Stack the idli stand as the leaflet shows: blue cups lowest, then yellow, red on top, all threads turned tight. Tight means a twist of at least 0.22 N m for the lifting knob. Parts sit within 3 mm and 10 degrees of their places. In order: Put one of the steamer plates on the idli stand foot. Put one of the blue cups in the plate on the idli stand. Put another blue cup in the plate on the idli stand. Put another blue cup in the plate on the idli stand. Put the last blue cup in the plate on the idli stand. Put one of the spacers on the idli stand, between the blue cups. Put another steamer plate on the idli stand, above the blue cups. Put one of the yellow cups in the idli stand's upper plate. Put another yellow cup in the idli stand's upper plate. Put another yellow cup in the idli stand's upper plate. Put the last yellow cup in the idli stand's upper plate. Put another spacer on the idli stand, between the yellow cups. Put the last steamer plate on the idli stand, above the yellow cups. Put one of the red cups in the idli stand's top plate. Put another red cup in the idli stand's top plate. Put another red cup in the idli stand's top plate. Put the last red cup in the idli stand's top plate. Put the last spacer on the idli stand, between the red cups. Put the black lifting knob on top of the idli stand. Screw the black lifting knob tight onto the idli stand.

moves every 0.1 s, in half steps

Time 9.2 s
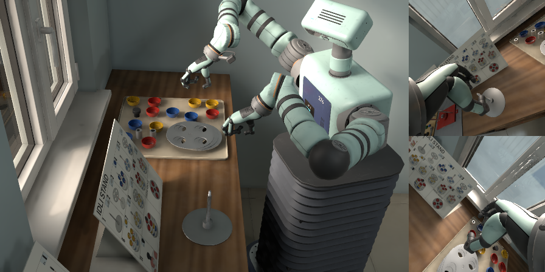C536 R501690583500599487402498481027t513512591i513566591m505536562e536643666 L532696527498599512598500519019t513483590i514439590m505463561e579657453

R499562550494504500500t500500499i500501500 L468556581507506501500i500497500m500500501
R498560548493506499500i500499500 L468556581507506501500
R500560548493506499500 L468554581509504503500
R500562548494506500500 L467554579509504503500
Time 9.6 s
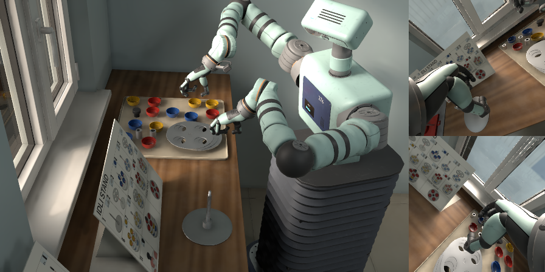C536 R500705593500598482401497485026t513512591i513566592m505536563e541650676 L525709545499599517599499515026t513487590i513434591m505463562e563668466

R498562548494506500500 L467554579507506504500
R498560548494504500500 L468554578507506504500
R500560548493504499500 L468556578509506503500
R500562548493506499500 L465556578509504503500
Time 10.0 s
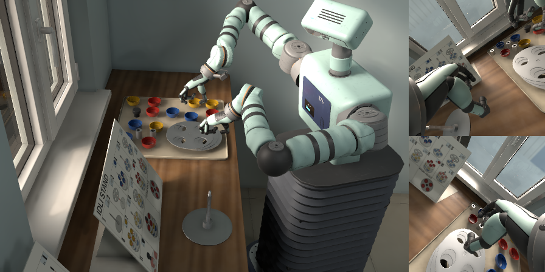C536 R499719604500597477401498489026t513512591i513566592m505536563e548656683 L517722563498598522599499510027t513488590i513434591m505463562e554680480

R499562547494506500500 L465556578507504504500
R499560547494506500500 L467554577507506504500
R499560547494506500500 L467554577509506503500
R498560548494504500500 L467556577509504503500
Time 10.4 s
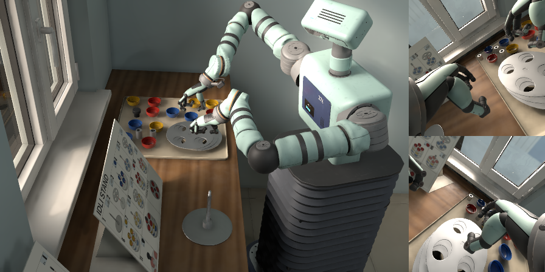C536 R498733615500596472400498493026t513512591i513566592m505536563e553659688 L509734581498596526600500507027t513488590i513434591m505463562e551691496

R499562547494504500500 L467556577507504504500
R499560547494504500500 L465556578507504504500
R500558545494504500500 L467554577507504504500
R500556542494504500500 L468554572507504504500e509514582
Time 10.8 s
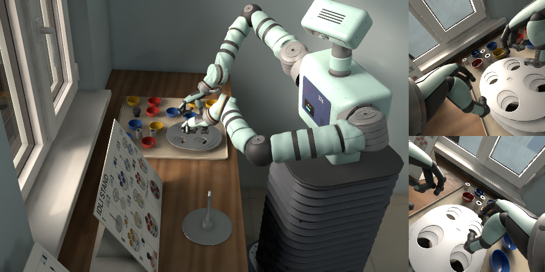C536 R497747625499595468400498496026t513512591i513566592m505536563e555663690 L501747599498595531600501503027t513488590i513434591m505463562e551699514

R500546531494504500500 L474546558506504503500e505492569
R502532521497504500500 L481534540506504503500e503484554
R502516510 L487518516e503490528
R503502500500502500500 L494502500503500503500e502496510
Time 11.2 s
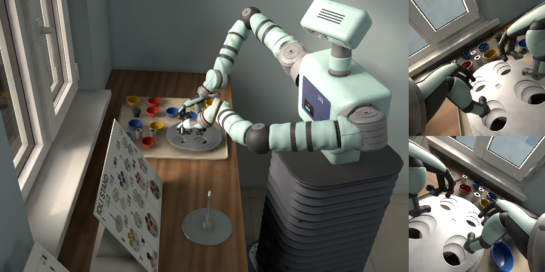C536 R497754629499594466400498498026t513512591i513566592m505536563e555666690 L497754607498594533600502501027t513488590i513434591m505463562e552697526

hold
hold
hold
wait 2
L503496497
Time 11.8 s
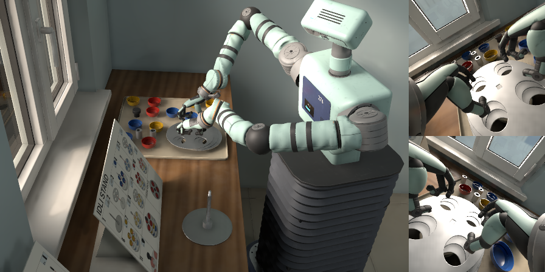C536 R497754629499594466400498499026t513512591i513566592m505536563e555666690 L497754607498594534600502501027t513488590i513434591m505463562e552697526

R503492497 L504494496
L504492496
hold
hold
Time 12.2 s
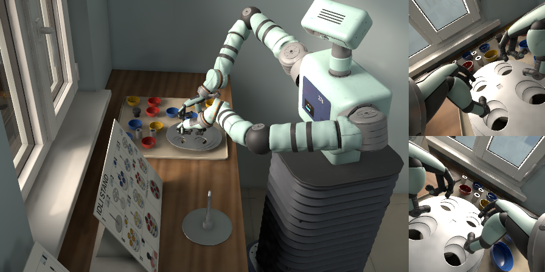C536 R497753629499594466400498499026t513512591i513566592m505536563e555666690 L497753607497594534600502501027t513488590i513434591m505463562e552697525

R504514496 L503514497e501498507
R504530496499500501500 L504530496e502498513
R503530497 L503528497501498499500e503504511
R503520497e486512494 L503520497
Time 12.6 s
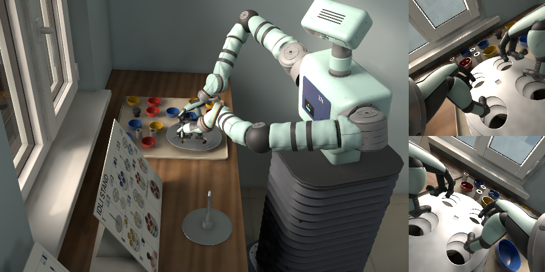C536 R497759628498594465400498499026t513512591i513566592m505536563e553669689 L497759607498594534600502502027t513488590i513434591m505463562e552697526

R503516497 L503516497500500500500
R503512497 L504512499
R504508499
hold
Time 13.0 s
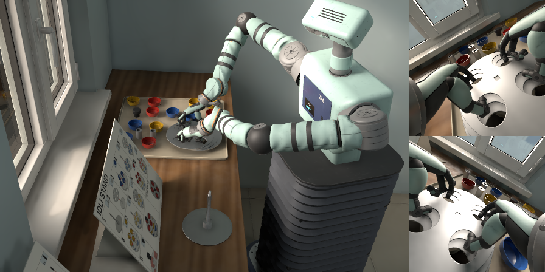C536 R497762628498594465400498499026t513513590i513566592m505536563e551671689 L497762606498594534600502502027t513488590i513434591m505463562e553698527

L501498499
Rt500502500i500497500 Lt500498500i500503500
R501498499t500504500i500495500 Lt500496500i500505500
hold
Ri501495500 Lt500496500i501505500
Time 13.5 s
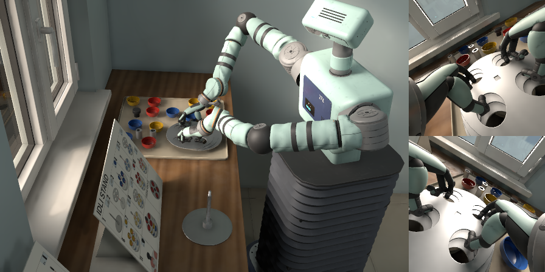C536 R497762628498594465400498499020t514516590i514562592m505536563e551671689 L497762606498594534600502502022t514485590i514438591m505463562e553698527

Rt500502500i501495500 Li501505500
Ri501495500 Li501505500
Rt500502500i500495500 Lt499503500i500505500
Rt500502500i500501500 Lt500501500i500501500
